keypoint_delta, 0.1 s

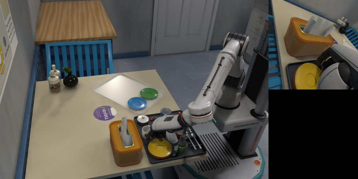R 143 877 811, -1 100 0, -86 -1 51, 73, tips 22 2 177, 21 131 178, 9 62 105, -14 57 94, -31 56 84. Base. Camera 1655, 2 57 82, 100 -3 0

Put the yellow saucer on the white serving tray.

R500500500486499508514500492t500520501i502480501m500499496r500500497l501501497
